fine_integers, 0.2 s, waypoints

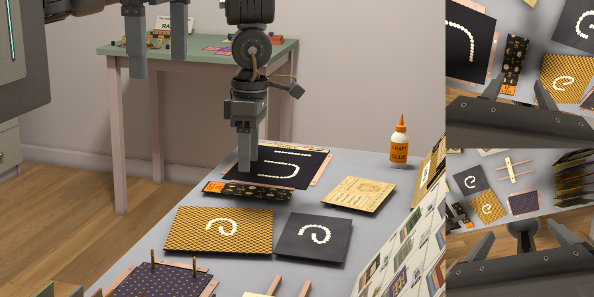R 453 -47 335, 0 0 -100, 0 -100 0, 110. L 463 301 81, 1 -6 -100, 11 -99 6, 63. Base. Camera 798 -776 493, -32 89 -33, 94 34 0
45348,-4713,33470,31411,-3,6,11000,46321,30111,8124,30724,1646,100,6254,0,0,0

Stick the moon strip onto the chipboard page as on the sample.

45343,-4719,33409,31413,-3,0,11000,45601,31613,6174,31333,1232,3,6254,4,0,-1
